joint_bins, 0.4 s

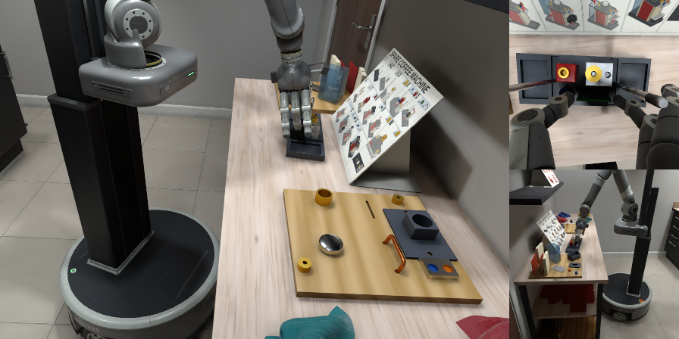R joints -47 24 -19 131 9 16 91, 472 206 873, 24 4 -97, 22 -98 1, 69, tips 0 -47 175, 30 116 164, 0 45 178, -30 113 166. Torso joints 746. Base. Camera 643 -781 1329, -24 80 -55, 94 34 8

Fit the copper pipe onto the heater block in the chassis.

120 120 119 127 120 139 130 117 128 128 128 128 130 127 128 128 128 128 132 125 128 128 128 128
